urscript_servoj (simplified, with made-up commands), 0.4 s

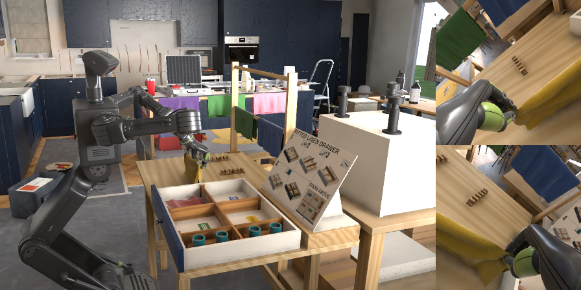R joints 102 34 -111 121 53 -77 100, 456 -95 126, -1 -1 -100, 100 -7 0, 0, tips 14 47 121, 18 57 126, 2 51 123, -10 43 56, -22 42 50. L joints 99 46 -108 122 52 -68 82, 468 144 125, -2 0 -100, -100 7 2, 0, tips 18 -43 123, 23 -54 127, 5 -45 122, -10 -43 56, -22 -42 51. Torso joints 379. Base. Camera -101 -1676 717, 36 89 -28, 93 -38 0
right: servoj([1.7733, 0.5881, -1.9288, 2.1193, 0.9274, -1.3403, 1.7474])
right: rq_move(255)
right: set_thumb([0.014, 0.047, 0.121])
right: set_index([0.018, 0.057, 0.126])
right: set_middle([0.002, 0.051, 0.123])
right: set_ring([-0.010, 0.043, 0.056])
right: set_little([-0.022, 0.042, 0.050])
left: servoj([1.7247, 0.8067, -1.8848, 2.1234, 0.9132, -1.1886, 1.4357])
left: rq_move(255)
left: set_thumb([0.018, -0.043, 0.123])
left: set_index([0.023, -0.054, 0.127])
left: set_middle([0.005, -0.045, 0.122])
left: set_ring([-0.010, -0.043, 0.056])
left: set_little([-0.022, -0.042, 0.051])
set_torso([0.379])
set_base([0.000, 0.000, 0.0000])

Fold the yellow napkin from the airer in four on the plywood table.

right: servoj([1.7151, 0.5748, -1.9417, 2.0058, 0.9261, -1.2670, 1.6819])
right: set_thumb([0.019, 0.069, 0.109])
right: set_index([0.019, 0.037, 0.117])
right: set_middle([0.005, 0.041, 0.117])
right: set_little([-0.021, 0.041, 0.051])
left: servoj([1.6792, 0.7577, -1.9026, 1.9998, 0.9330, -1.1250, 1.3853])
left: set_thumb([0.019, -0.072, 0.108])
left: set_index([0.019, -0.034, 0.118])
left: set_middle([0.005, -0.037, 0.116])
left: set_ring([-0.011, -0.042, 0.056])
left: set_little([-0.021, -0.041, 0.051])
